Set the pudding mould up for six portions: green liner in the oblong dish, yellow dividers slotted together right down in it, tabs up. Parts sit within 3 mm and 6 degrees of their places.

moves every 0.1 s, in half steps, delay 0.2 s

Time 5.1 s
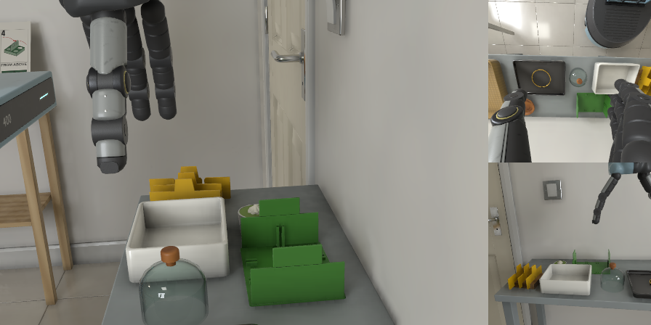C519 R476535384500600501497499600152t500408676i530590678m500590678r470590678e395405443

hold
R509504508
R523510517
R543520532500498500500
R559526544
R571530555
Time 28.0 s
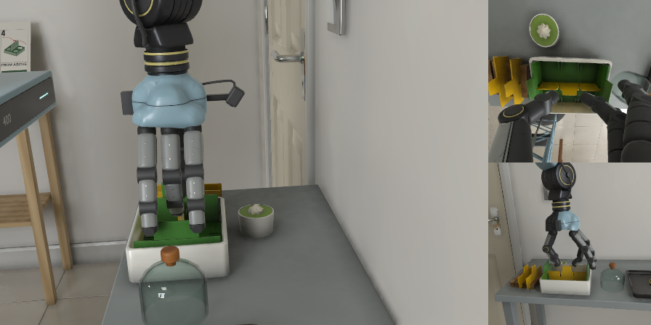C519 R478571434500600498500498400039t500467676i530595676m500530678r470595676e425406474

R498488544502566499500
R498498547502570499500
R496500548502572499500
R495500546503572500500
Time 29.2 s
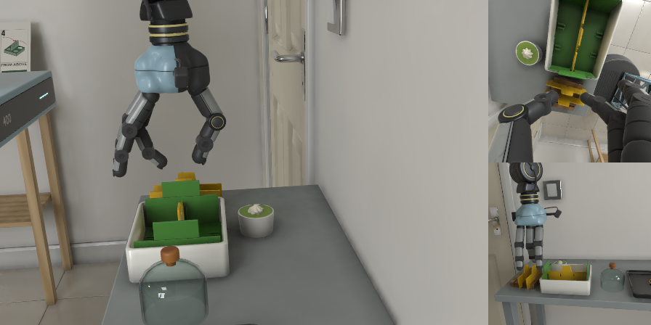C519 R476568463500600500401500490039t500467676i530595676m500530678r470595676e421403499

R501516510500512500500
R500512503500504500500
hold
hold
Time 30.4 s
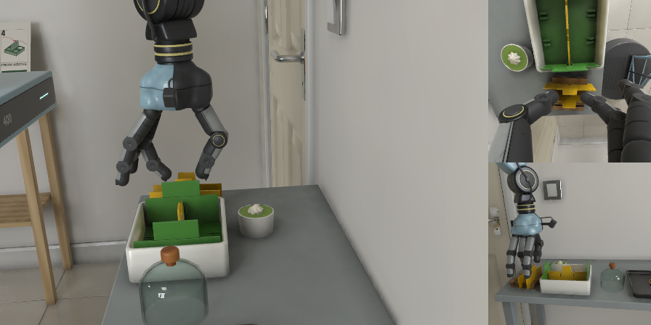C519 R477576465500600500400500504039t500467676i530595676m500530678r470595676e429407500

R500512500
hold
hold
hold
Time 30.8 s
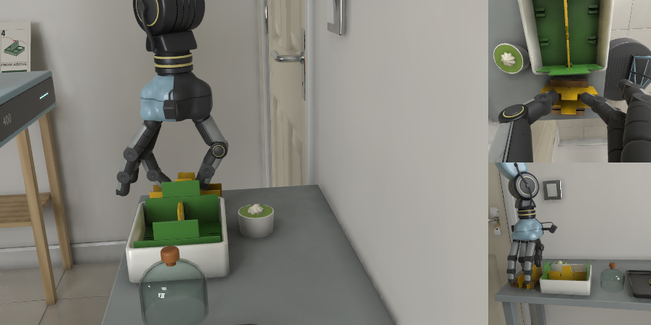C519 R477579465500600500400500504039t500467676i530595676m500530678r470595676e432409499

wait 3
Rt500503500i500530481m500497500r500530481
Rt500504500m500496500
Rt500504500m500496500
Rt500504500m500496500
Rt500504500m500496500
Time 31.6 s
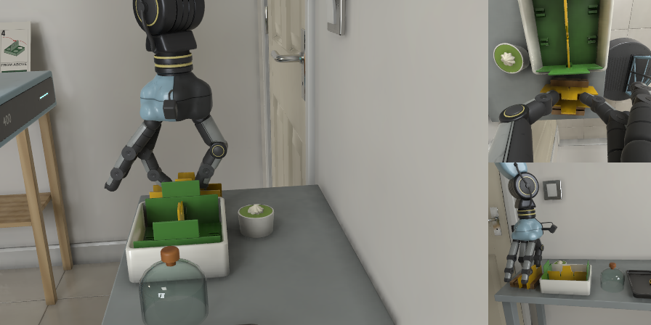C519 R477579465500600500400500504034t500470676i530622660m500527678r470621660e432408499

Rt500504500m500496500
Rt500504500m500496500
Rt500502500i500499500m500496499
Rt500505498i500496503m500490497r500496503
Rt500508497i500493506m500485495r500492507
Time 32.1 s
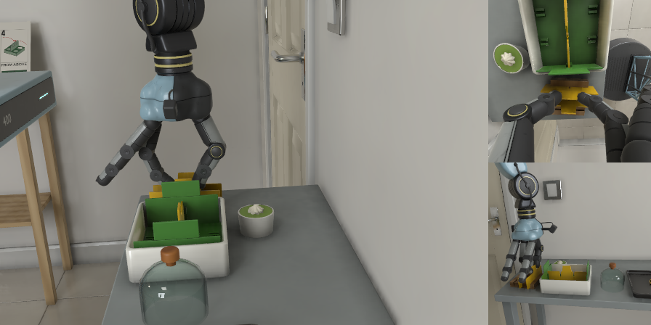C519 R477579465500600500400500504027t500474676i530625657m500524678r470624657e432408499

Ri500492506m500486495
Rt500510497i500492506m500486495r500492506
R500496500i500492506r500491506
R500480500i500492505r500493505
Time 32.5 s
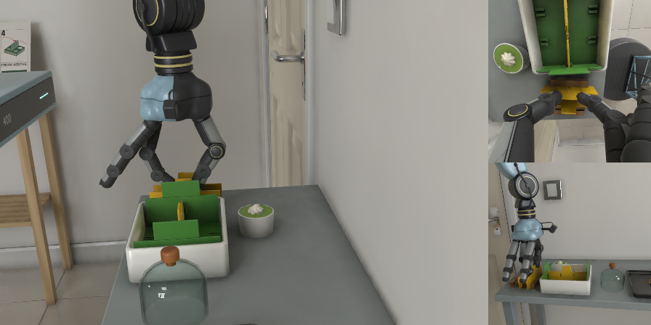C519 R477579465500600500400500504025t500474676i530616664m500522678r470617663e432408499

R500458500i500492505r500492505e457480502
R499434498i500492505r500492505
R499422496i500492505
R501422480500498500500i500492505r500495503
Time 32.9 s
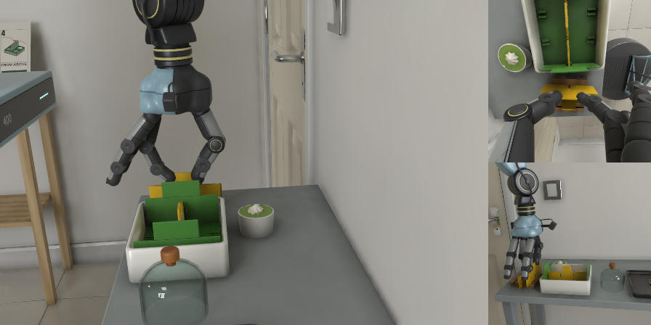C519 R477573465500600500400500504024t500475676i530607670m500522678r470607671e424405500

R503434458500496500500
R504462428501492502500
R504488412500490503500
R506500415498492501500
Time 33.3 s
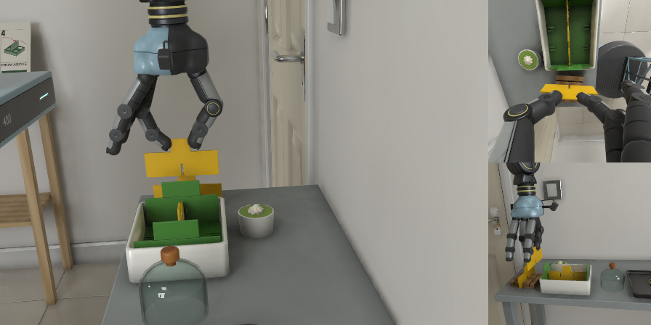C519 R477558459501600500400501502024t500475676i530599675m500522678r470601674e413400497

R504500431499492498500
R499500450
R501500467498496501500
R503500485
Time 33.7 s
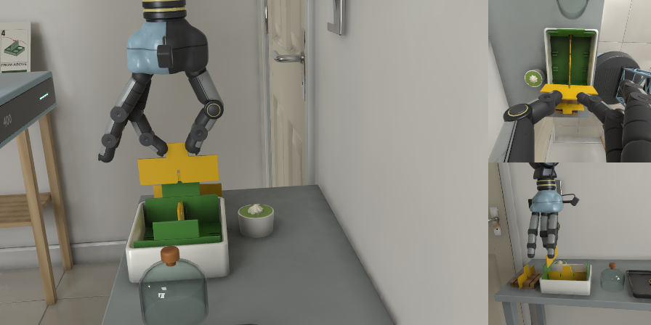C519 R478558443500600500400500495024t500475676i530598676m500522678r470601674e419402492

hold
hold
hold
hold
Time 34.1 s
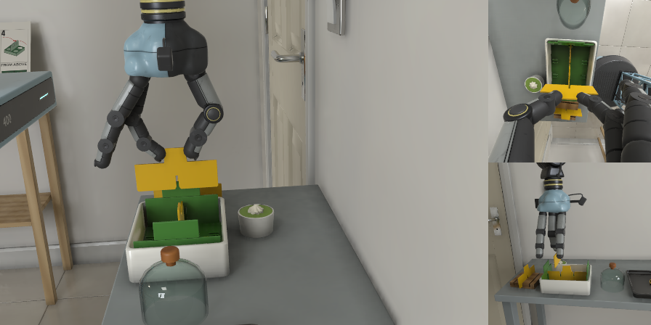C519 R478558440499600500400499494024t500475676i530598676m500522678r470601674e420403492

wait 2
R500516500
R502532499502500499500
R502540499
R499538498
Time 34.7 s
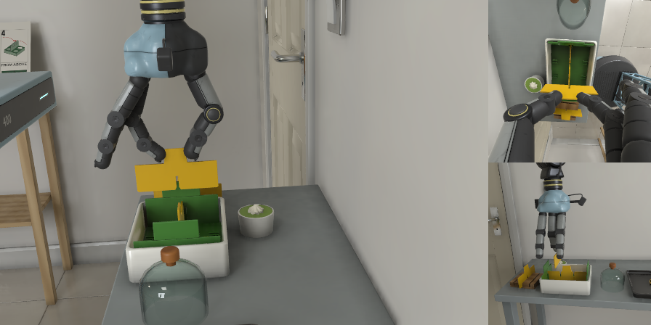C519 R478560440499600500400499494024t500475676i530598676m500522678r470601674e423404491

R498532501
R500524500
R500522500
R500524500
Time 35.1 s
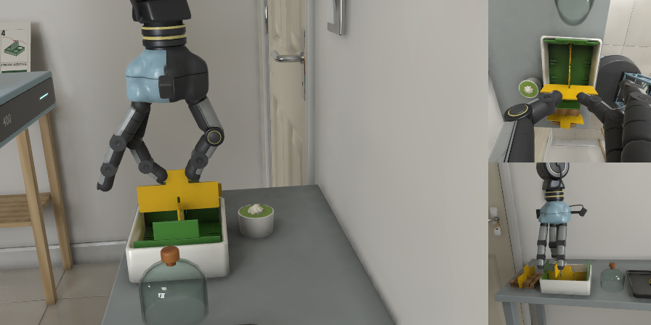C519 R478568440500600500400500494024t500475676i530598676m500522678r470601674e429407490

R502528499
R500528500
R500526500
R500524500
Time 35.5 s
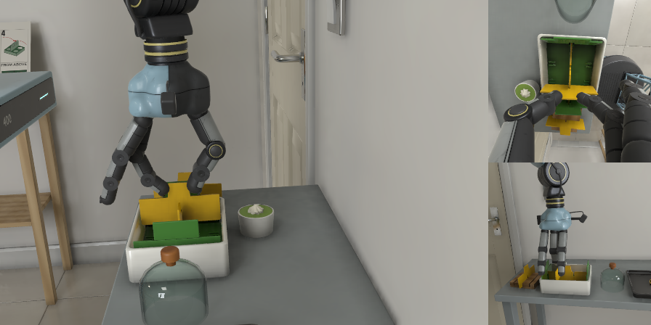C519 R478573439500600500400500494024t500475676i530598676m500522678r470601674e433409488

R500520500
R500516500
R500508500
hold
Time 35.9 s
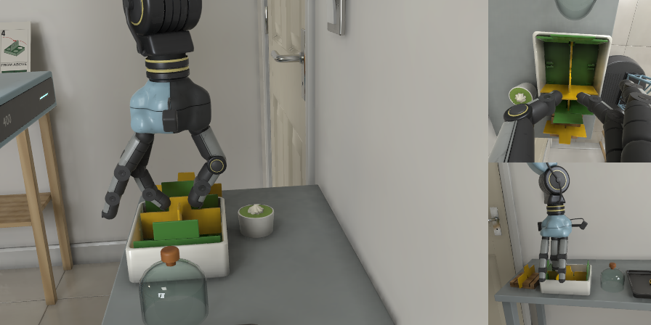C519 R478578439500600500400500494024t500475676i530598676m500522678r470601674e437411486

hold
Rt500494500m500503500r500499500
Rm500503499
Rt500495499
Rt500495500m500503500
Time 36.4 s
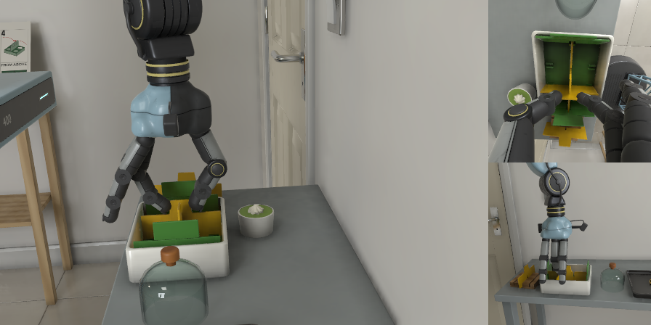C519 R478578439500600500400500494028t500472675i530598676m500524677r470600675e437411486

Rt500497500m500505501
Rm500505501
hold
hold
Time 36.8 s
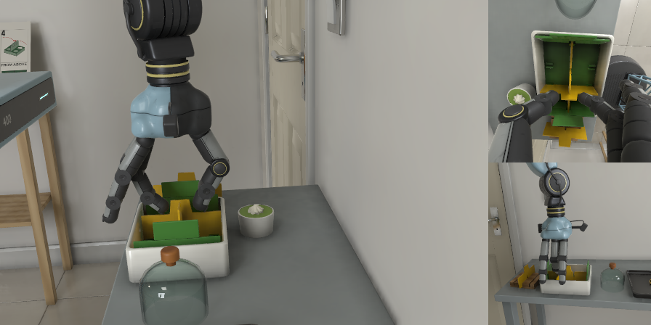C519 R478579439500600500400500494037t500468675i530598676m500528677r470599674e437411486

hold
R500480500
R498460504
R499444520
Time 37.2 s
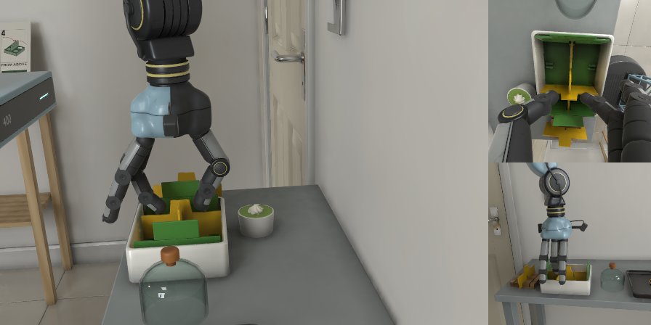C519 R478577439500600500400500494039t500467675i530598676m500530678r470600674e436411487

R498444541500502500500
R496464569498506501500
R494488592498508501500
R498500599500508500500
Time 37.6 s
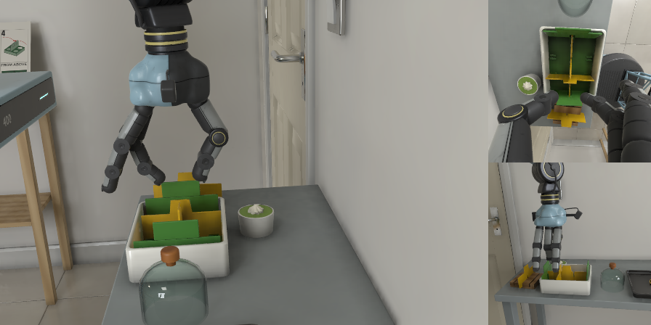C519 R478567448500600500400500496039t500467675i530598676m500530678r470600674e425405494

R498502596501508502500
R497502582501506502500
R496508566500506500500
R500514540
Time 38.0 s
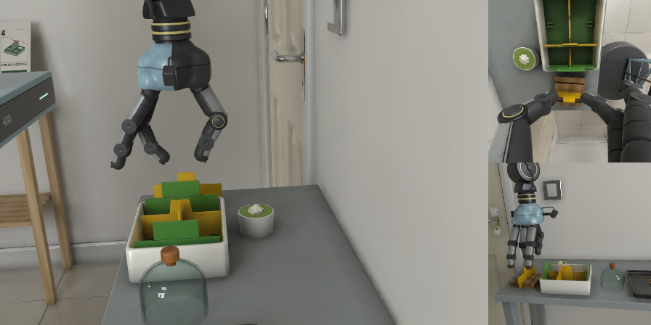C519 R477567467500600500400500502039t500467675i530598676m500530678r470600674e420403503

R499516517
R500512503
hold
hold
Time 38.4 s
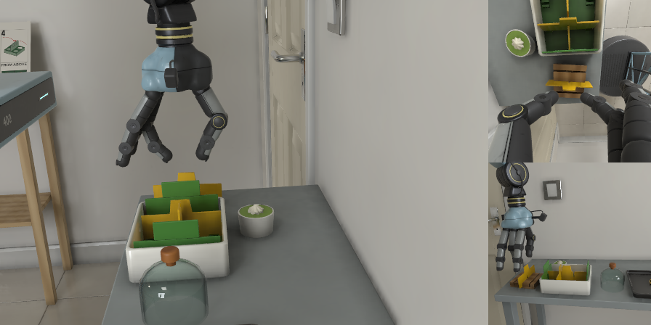C519 R477570473500600499400500504039t500467675i530598676m500530678r470600674e421404506

hold
hold
R501514502e513504491
R501528502e528512489
R500534500e534516494
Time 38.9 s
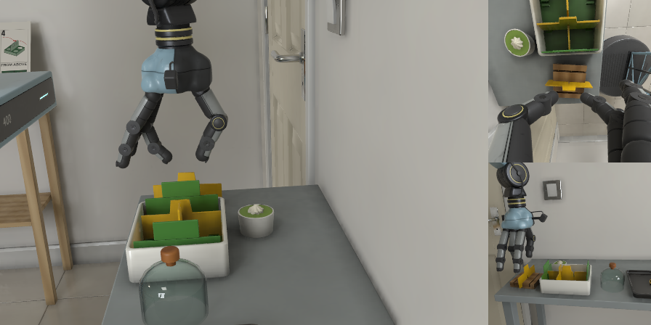C519 R477571473500600500400500503039t500467675i530598676m500530678r470600674e422404505

R500532500e531516497
R500526500e526512496
R502520499e519510494
R500510500e510504497
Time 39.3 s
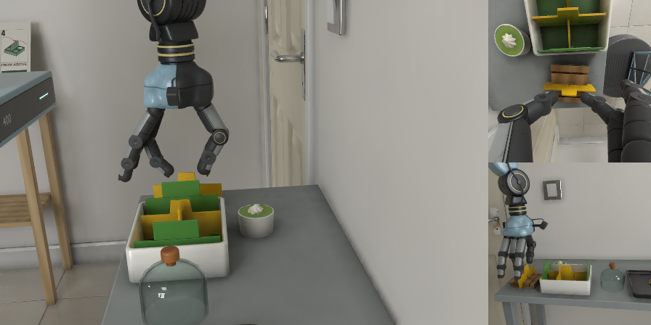C519 R477578473500600499400500504039t500467675i530598676m500530678r470600674e429407504

Re503502497
hold
hold
hold
hold
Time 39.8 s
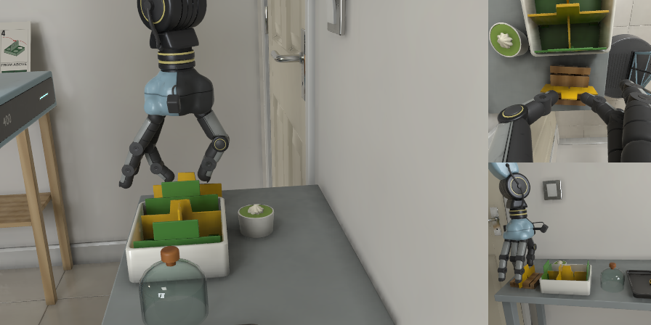C519 R477579473500600500400500504039t500467675i530598676m500530678r470600674e430408503

hold
Rt500502500i500527481m500497500r500525483
Rt500504500m500496500
Rm500496500
Rt500504501m500496501
Rt500503501m500496501r500502498
Rt500504500m500495500
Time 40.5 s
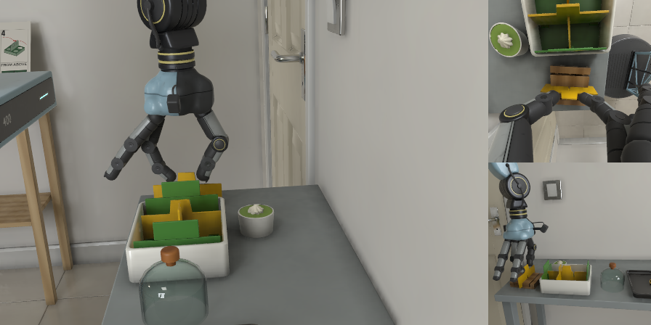C519 R477579473500600500400500504032t500471675i530623658m500526678r470623658e430408503

Rt500505500m500494500
Rt500502500m500497499
Rt500505499i500497503m500491497r500500499
Rt500508497i500493506m500486495r500496503
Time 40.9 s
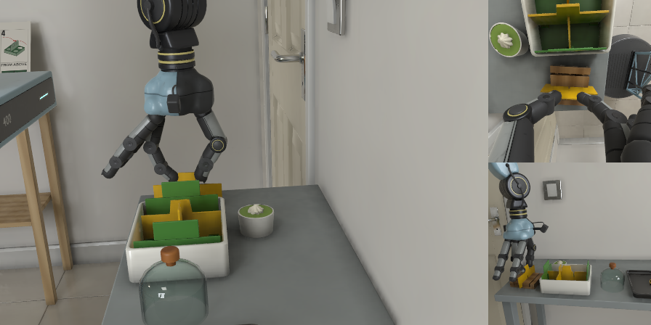C519 R477579473500600500400500504027t500473676i530624657m500523679r470622659e430408503

Rt500510496i500493506m500485494r500493506
Rt500511496i500492506m500484494r500494505
R500496500t500510497i500492506r500495503
R500480500i500492506r500495503
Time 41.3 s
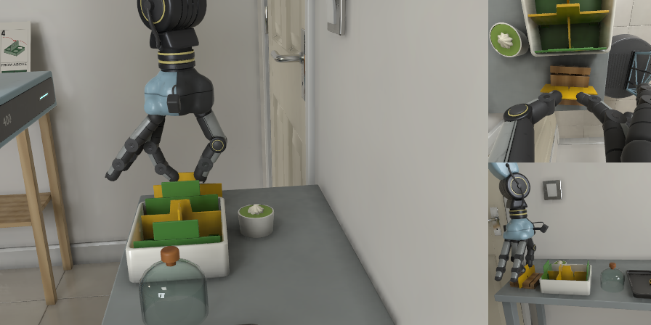C519 R477579473500600500400500504024t500474676i530617663m500522678r470614666e430408503

R500458500i500492505
R497436500i500492505
R497424497i500492505r500504497
R500422484i500492505r500505497
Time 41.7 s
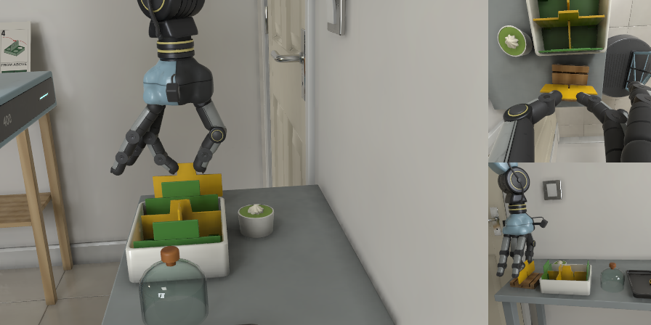C519 R477571473500600500400500504024t500474676i530607670m500522678r470603673e422404504

R501430465
R504458434498496501500
R504484410498494501500
R505500395498494501500
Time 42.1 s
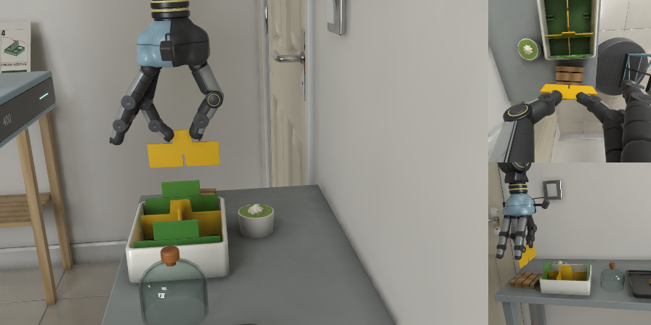C519 R477557466501600500400501502024t500474676i530599675m500522678r470607671e410399501

R504502394500494500500
R502500398500492500500
R504500404
R503500418497494500500
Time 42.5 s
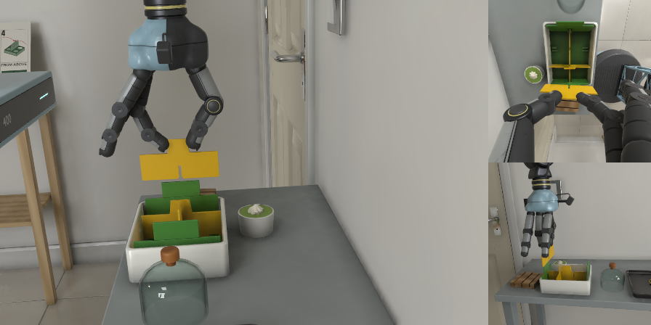C519 R478557444500600500400500497024t500474676i530599675m500522678r470608670e418402494

R502500432
R501500452497496500500
R501500470
R502500487
